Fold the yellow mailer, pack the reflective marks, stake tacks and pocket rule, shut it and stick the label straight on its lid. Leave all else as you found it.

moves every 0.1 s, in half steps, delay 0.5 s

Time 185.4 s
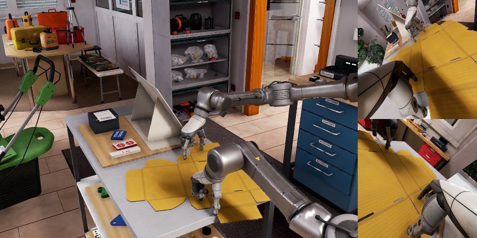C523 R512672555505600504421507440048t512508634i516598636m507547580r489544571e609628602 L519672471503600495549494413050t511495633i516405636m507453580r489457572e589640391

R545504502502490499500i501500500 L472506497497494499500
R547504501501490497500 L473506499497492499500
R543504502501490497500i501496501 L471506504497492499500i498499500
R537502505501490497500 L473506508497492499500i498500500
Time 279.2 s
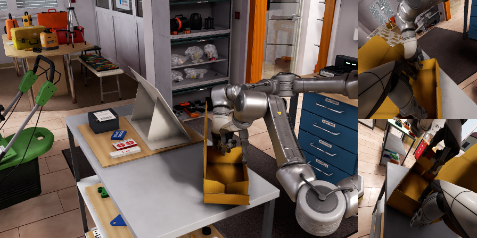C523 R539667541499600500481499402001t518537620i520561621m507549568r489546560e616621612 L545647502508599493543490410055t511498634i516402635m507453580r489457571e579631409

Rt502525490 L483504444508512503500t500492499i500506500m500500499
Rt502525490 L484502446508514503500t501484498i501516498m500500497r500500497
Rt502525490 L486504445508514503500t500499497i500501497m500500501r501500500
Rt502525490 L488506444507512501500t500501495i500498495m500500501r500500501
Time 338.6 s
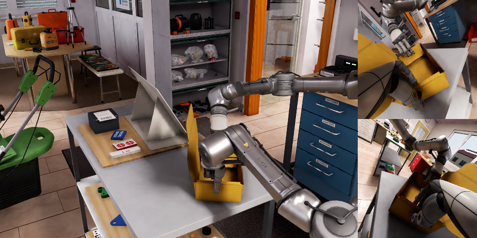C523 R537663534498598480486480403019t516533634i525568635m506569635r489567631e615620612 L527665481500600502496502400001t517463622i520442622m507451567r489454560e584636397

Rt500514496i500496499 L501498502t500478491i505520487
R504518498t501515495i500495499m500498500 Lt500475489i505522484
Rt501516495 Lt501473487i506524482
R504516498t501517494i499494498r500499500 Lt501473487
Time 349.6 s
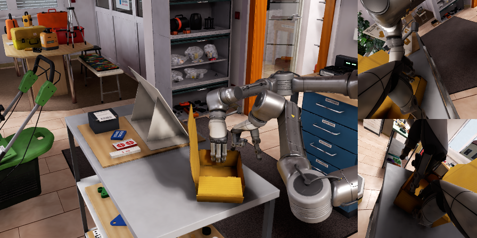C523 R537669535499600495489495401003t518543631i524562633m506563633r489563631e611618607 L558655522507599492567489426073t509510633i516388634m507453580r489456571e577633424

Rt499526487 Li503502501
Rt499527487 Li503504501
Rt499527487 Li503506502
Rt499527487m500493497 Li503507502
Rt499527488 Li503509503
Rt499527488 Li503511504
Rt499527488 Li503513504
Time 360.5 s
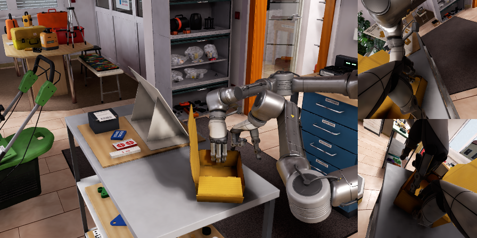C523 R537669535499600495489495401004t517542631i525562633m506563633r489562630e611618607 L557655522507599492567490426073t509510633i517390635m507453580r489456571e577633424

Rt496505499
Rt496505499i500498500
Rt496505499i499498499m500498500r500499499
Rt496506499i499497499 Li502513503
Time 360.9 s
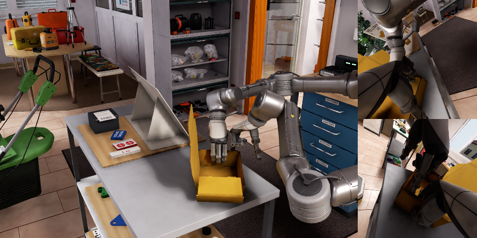C523 R537669535500600495489495401006t517541632i525562633m506563633r489563630e611619607 L557655522507599492567490426073t509510633i517390635m507453580r489456571e577633424

Rt496505499
Rt496506499r500499500
Rt496506498
Rt496506498
Rt496506498i500496499
Rt496506498m500498499
Rt496506498
Rt496506498
Rt496506498
Rt496506498
Rt496506498
Rt496506498
Rt496506498
Rt496506498
Rt496506498
Rt496506498
Rt496507499
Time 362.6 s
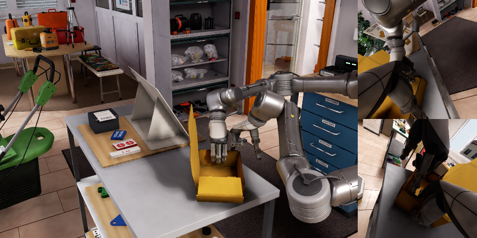C523 R537669535499600495489495401005t517541633i525562634m506563633r489563630e611619607 L557655522507599492567490426073t509510633i516390635m507453580r489456571e577633424

Rt496507499
Rt496507498
Rt496507498
Rt496507498
Rt496507498 Li503512503
Rt496507498r500499500
Rt496507498
Rt496507498
Rt497507498
Rt497507498m500498500
Rt497507498
Rt497507498
Rt497507497
Rt497507497
Rt497507498
Rt497507498
Rt497507498
Rt497508498
Rt497508498m500497499
Rt497509497i499495499
R500508500t499521492i498488496m500493497r500498500 L501528497
R500502500t501531484i497482492m500490495r500496499e497494499 L501514497
R502500499t500525488i498486493m500492496r500497499 L502502499
Rt499518493i499490496m499495498 L504490500
R502500499t499508497i500495498m499498499r500499500 L506482499
Rt500499500i500500501m499500500r500501500 L508476499
Ri499500500m500501500 L505480498i498494499
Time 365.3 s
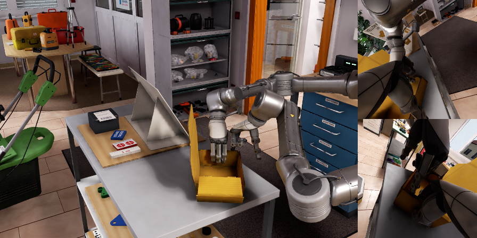C523 R537669535500600495489495401004t517541633i524561634m507562634r489563631e611619607 L557655522507599491567489427073t509510633i517390635m507453580r489456571e577633425

Rt500499500i499501500r500501500 Li498488497
Rm501501500r500501500 Li498488497
Rt500499500i500502500m501502500r500502500 Li499494498
Rt500497500i500503500m501503500r500503500
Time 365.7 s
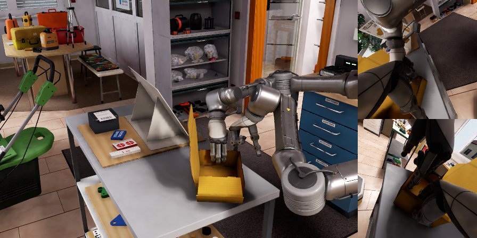C523 R537669535500600495489495401005t517541633i525562634m506563634r488563631e611617608 L557652522512598487567482428067t509510633i519401638m507453580r489456571e576630427

Rm500503500
Ri500502500
Rm500502500r500501500 L502498499
Ri501502500m500501500r500501500
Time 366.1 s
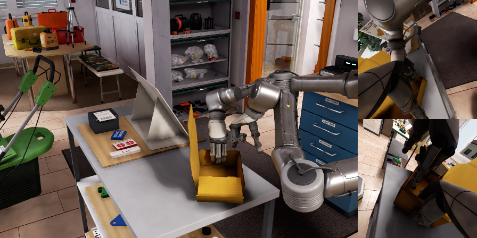C523 R537669535500600495489495401008t517539633i524563634m507564634r488565631e611617608 L558650522513598486566481428072t509510633i517391635m507453580r489456571e575628428

Rr500501500
hold
Ri500499500m500499500
hold
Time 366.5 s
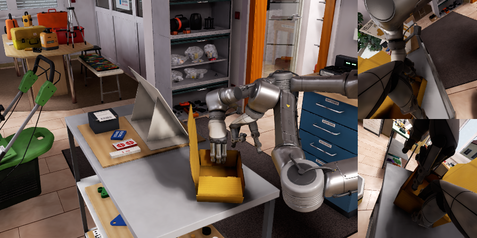C523 R537669535500600495489495401014t516537633i524567634m507567634r488567631e611617608 L558650522513598486566481428073t509510633i517388634m507453580r489456571e575628428

hold
Ri499499500
Ri499499500
Ri499498500m499499500
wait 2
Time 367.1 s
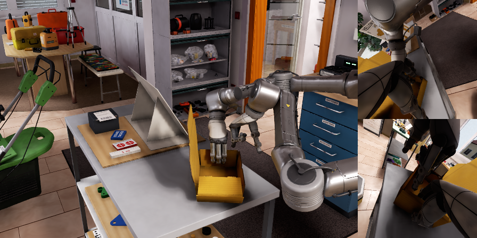C523 R537669535500600495489495401015t516537633i525568635m507568634r488569631e611617608 L558650522513598486566481428073t509510633i517388634m507453580r489456571e575628428

Ri500499499
hold
hold
Rm501500500
Ri501499500
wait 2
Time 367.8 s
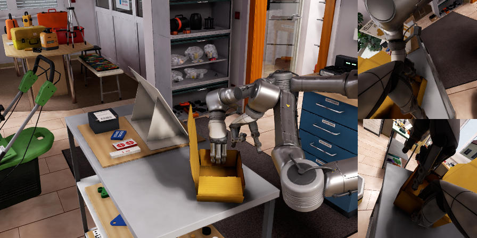C523 R537669535500600495489495401014t516537633i524566635m506567634r488569631e611617608 L558650522513598486566481428073t509510633i517388634m507453580r489456571e575628428

hold
hold
Ri499500500
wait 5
Rm499501500
hold
hold
hold
Rm501499500
Rt499497501i501503501m500502501r500501500
R501498497500498500500t499496501r500499500 L501474484
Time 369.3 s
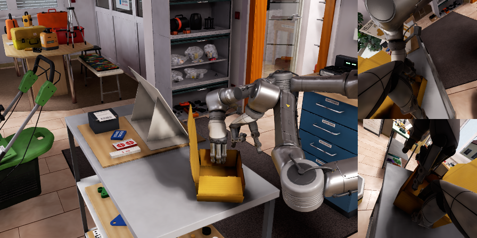C523 R537669535500600495489495401015t516536633i524567634m507568634r488569631e611617608 L558650522513598486566481428073t509510633i517388634m507453580r489456571e575628428

R499498498t500504499i500498500m499500500r500497500 L503436463500498500500
R498496496500498500500t501518494i499490497m500495498r500498500 L493410455503494501500
R498494496500498500500t503531488i498483494m500491497r500496499 L473404460503490503500
R498496496500498500500t503531486i498482493m500491497r500495498 L461404467504488505500
Rt501522490i498483494m500493498r500496499 L455406470504486505500
Rt500519492i498484494r500497499 L454406471504486505500e493420484
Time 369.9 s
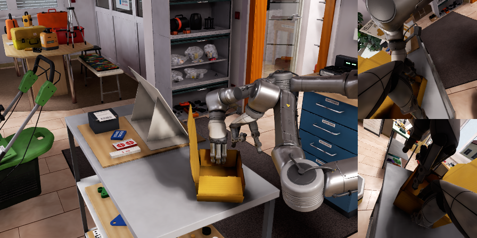C523 R537669535500600495489495401019t516534633i525569635m506570635r488569631e611617608 L558648521513598486566481428073t509510633i517388634m507453580r489456571e575627428

Rt500515494i498488496m500494498r500498500e495502494 L453404469502486505500e496410476
Rt499511496i498492497m500497499r500499500 L449408470503486507500e500424485
Rt498505498i499495498m500499499 L442414474505488506500
Rt498501500i499498499m499500500 L426434483504490505500
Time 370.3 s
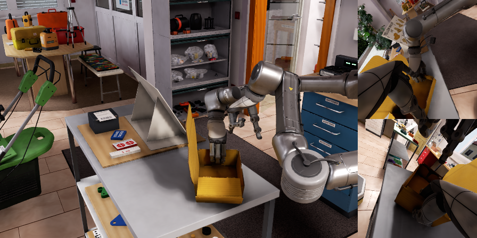C523 R536669535500600495491495401004t518545631i525565634m506565633r488566630e610617607 L552629513512599489571484432073t509510633i517388634m507453580r489456571e573616423

Rt497498501i500499500r501500500 L409458493
Rt497497501m500500501r500501500 L399482500
Rt497499500i500497499m501499500 L395494506
Rt497501500i500497499 L424512506
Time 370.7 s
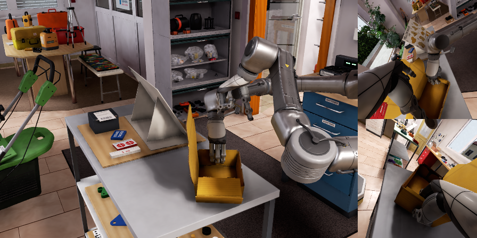C523 R536669535500600495491495401004t518544632i525564634m507565634r488565631e610618607 L542610507509599493578488439073t509510633i517388634m507453580r489456571e572599419

Rt498501500i500499500 L469536503
R504496498t498501500m499500500 L497554499
Rt498501500 L505558498
Rt498500500i500499500r500501500 L516544497
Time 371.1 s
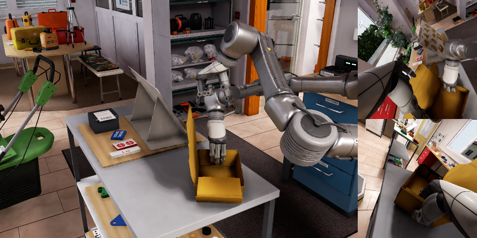C523 R536669535500600495491495401009t517540633i525565635m506566634r489566631e610618607 L523600506509599495581490442073t509510633i517388634m507453580r489456571e572591424

Rt499500500 L533518496
Rt499500500i500499500m501500500 L546500494
Rt499500500 L548496494
Rt499500500i500500499r500501500 L548498494
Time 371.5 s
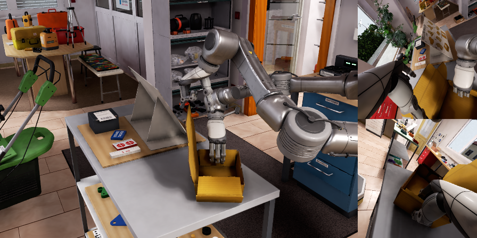C523 R536669535500600495491495401011t517539634i525565635m507566634r488566631e610618607 L512606507508600495581490442073t509510633i517388634m507453580r489456571e572594428

Rt499500500 L546498494e501502482
Rt499500500 L546498494
Ri500499500r500501500 L548498494
Rt500501499i500498500 L537500494
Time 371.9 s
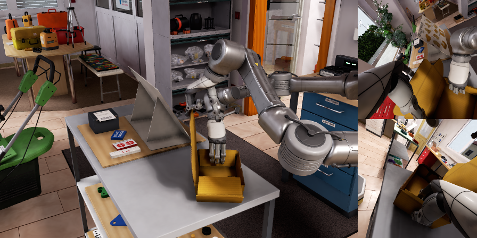C523 R536669535501600495491495401012t516537634i525566635m506566635r488567631e610618607 L518611506507600495581491443074t509510633i517388634m507453580r489456571e572599423

Rt500502499 L516498497
Rt500502499 Li499501500
Rt500504499 L502498499
Rt500506499i499497500m500498500
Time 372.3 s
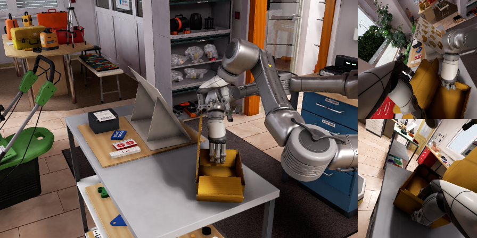C523 R536668535500600495491495401014t516537634i525567635m507567635r488568631e610617607 L527611505507600495581492443074t509510633i517387634m507453580r489456571e572600419

Rt500506498i499496499 Li500501500
Rt500505498 Li500502500
Rt499503499i500499499 L504496498i501501500
Rt499501500 Li501502501
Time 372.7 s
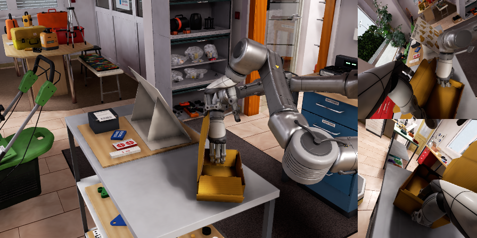C523 R536669535500600495491495401013t516537634i525566635m507567635r488569631e610617607 L532611505507600495581491443074t509510633i516387634m507453580r489456571e572601418

Rt499500501i500500501 Li501503501
Rt499500500r500501500 Li501505502
Rt499499500 Li501506502
Rt499499500i500500499m500501500 Li501506502
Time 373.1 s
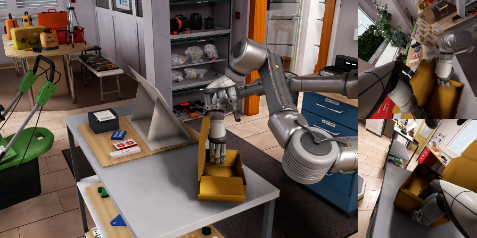C523 R536669535500600495491495401009t517539633i525564635m507565635r488569631e610617607 L532611505507600495581491443073t509510633i515388634m507453580r489456571e572600418

Rt499499500 Li501506501
Rr500501500
Li500504501
Rt500497501i500501501r500497500
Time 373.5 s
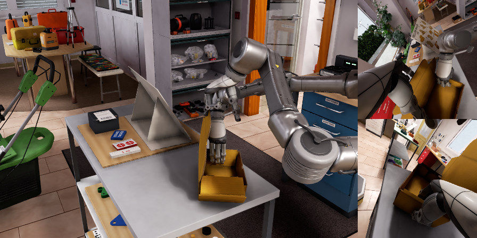C523 R536668535500600495491495401010t517539634i525565636m507565635r488569631e610617607 L532611505507600495581491443072t509510633i516391635m507453580r489456571e572600418

Li499504501
Rm499499500
hold
hold
hold
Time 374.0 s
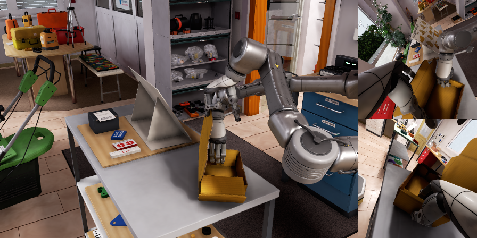C523 R536669535500600495491495401012t516537634i525566635m507567635r488570631e610617607 L532611505507600495581491442070t509510633i517395636m507453580r489456571e572600418

Li500502500
Rr501499501
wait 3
Rm501499501
Rr500499499
Li500503501
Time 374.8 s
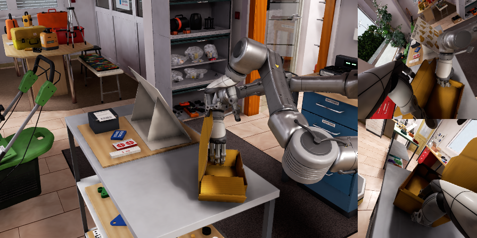C523 R536669535500600495491495401016t516535635i525567636m506567635r489567632e610617607 L532611505507600495581491442069t509510633i517397636m507453580r489456571e572600418

Rm500499500r499499499
Rm500499499
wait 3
Li500502500
Rm499499500 Li500501500
Rt500503500i500497500
Rt501506500i500494500r501500500
R503498501i500493500
Rt501506500i500498499
Rt500504498i499495498m500498499 Li499501500
R502500499t501511496i498492497m500497499r499499500
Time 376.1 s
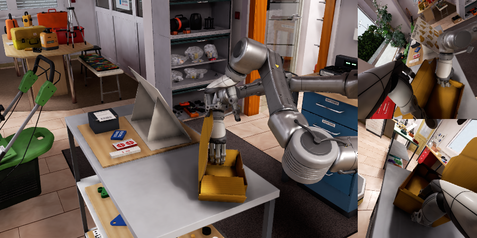C523 R536669535500600495491495401015t516535635i525567636m507566635r488567631e610617607 L532611505507600495581491442069t509510633i517398636m507453580r489456571e572600418

Rt502517493i498487496m500494498r499498499
R502500499t501518493i498487495m500495498 Li500501500
Rt501518493
R502500499t501517493
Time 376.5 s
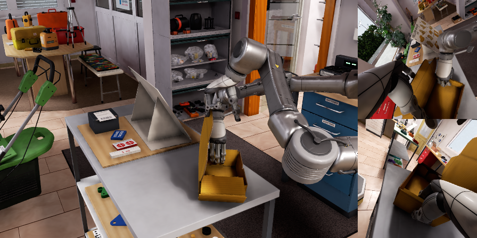C523 R536669535500600495491495401008t517540635i525563637m506565635r489567631e610617607 L532611505507600495581491442069t509510633i517397636m507453580r489456571e572600418

R502502499t501517493 L502494499500498500500
Rt501517493 L491474495500496500500i501502501
Rt501517493 L486452493500494500500
Rt501517494 L515446493500494500500i501503501
Rt501517494 L556456497
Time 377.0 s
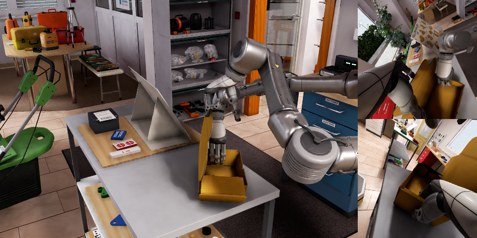C523 R536669535500600495491495401004t517542634i525562636m506563635r488565630e610617607 L532611505507600495581491442069t509510633i516397636m507453580r489456571e572600418

Rt500517494 L585488499500502500500i500494499e505476473
Rt500517493 L598522504499506498500i499490498e506490469
Rt500517493 L588558510496510495500i499490497
Rt500517493 L571582520495512494500
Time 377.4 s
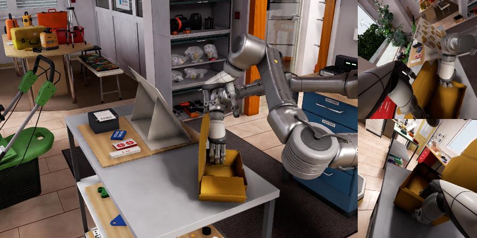C523 R536669535500600495491495401004t517542633i525562635m506563635r488565630e610618607 L530606504508600495583491445069t509510633i517397637m507453580r489456571e572597419

Rt500517493 L561594527497514493500i500497499
Rt500517493 L560594530497514493500
Rt500517493 L561594527495514494500
Rt500517494 L560594525495514494500
